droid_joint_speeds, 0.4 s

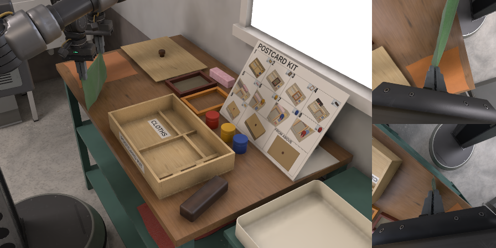R joints 107 -8 -102 128 -69 4 167, 308 6 152, 1 0 -100, -85 53 -1, 2. L joints 110 27 -115 126 -67 5 64, 425 191 151, 0 0 -100, -85 53 0, 2. Torso joints 734. Base. Camera 101 -1277 842, 35 73 -59, 90 -44 0

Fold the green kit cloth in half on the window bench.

[0.00, -0.02, 0.01, 0.01, 0.00, 0.00, 0.05, 0.95, 0.01, 0.02, 0.00, 0.02, 0.00, -0.01, -0.01, 0.98, 0.000, 0.000, 0.000, 0.000]
